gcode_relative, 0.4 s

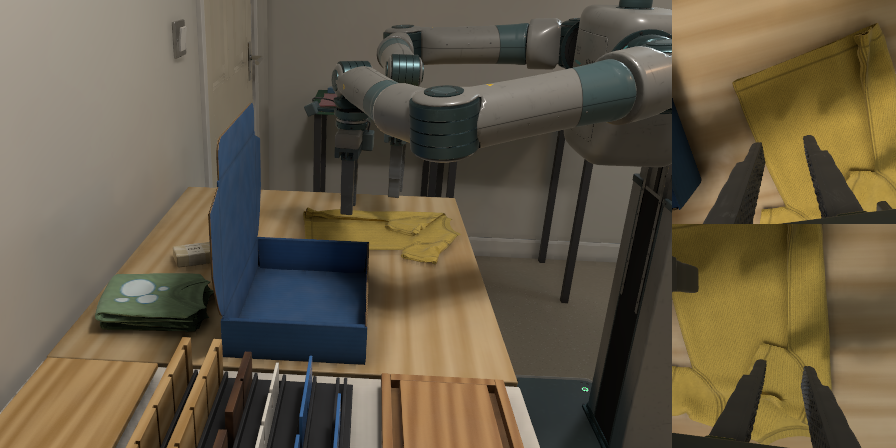R 505 -3 90, 1 3 -100, -19 -98 -3, 38. L 607 109 90, 1 -2 -100, -11 -99 2, 42. Base. Camera 581 1382 557, 4 -93 -37, -100 -5 3

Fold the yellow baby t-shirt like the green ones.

T1 G91 G1 X42.0 Y31.0 Z0.2 A-0.6 B0.0 C4.3 S33.1
T2 G91 G1 X-32.1 Y36.3 Z10.2 A0.5 B0.3 C-5.2 S38.0
